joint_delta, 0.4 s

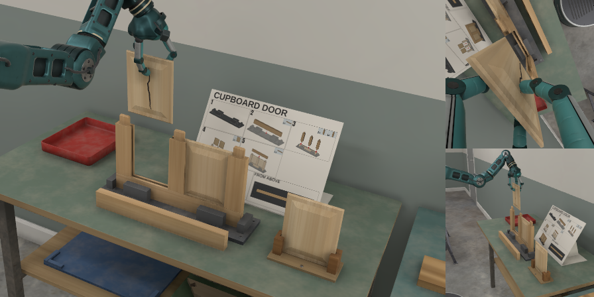R joints -6 63 71 -39 -108 -133, 656 -10 398, 4 0 -100, -48 88 -2, 40, tips 0 -38 152, 7 4 150, -33 19 152. Torso joints 721. Base. Camera -536 -749 905, 82 35 -46, 43 -90 7

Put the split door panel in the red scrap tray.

R380437547389575690485t500508498i483490488m510494497 B500500500
